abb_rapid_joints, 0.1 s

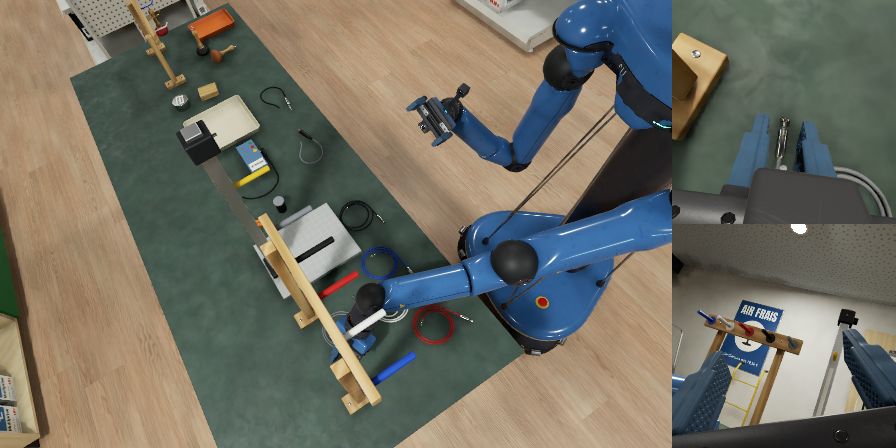R joints 25 -1 140 99 -48 92, 461 -214 310, 62 52 59, 26 -85 47, 94. L joints -9 68 22 -25 -61 44, 860 176 18, 54 29 -79, 48 -88 0, 26. Torso joints 445. Camera 813 390 1091, -6 -48 -87, -93 34 -12
T_ROB_R: MoveAbsJ [24.9,-1.0,139.8,99.5,-47.8,91.6], vmax, fine, tool0;
T_ROB_R: g_MoveTo 94.0;
T_ROB_L: MoveAbsJ [-9.0,68.3,21.9,-25.4,-60.8,44.4], vmax, fine, tool0;
T_ROB_L: g_MoveTo 26.0;
Set_torso [444.6];

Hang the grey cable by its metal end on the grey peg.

T_ROB_R: MoveAbsJ [24.8,-0.9,139.8,99.4,-47.8,91.6], vmax, fine, tool0;
T_ROB_L: MoveAbsJ [-8.9,67.6,23.5,-25.2,-61.5,43.9], vmax, fine, tool0;
T_ROB_L: g_MoveTo 0.1;
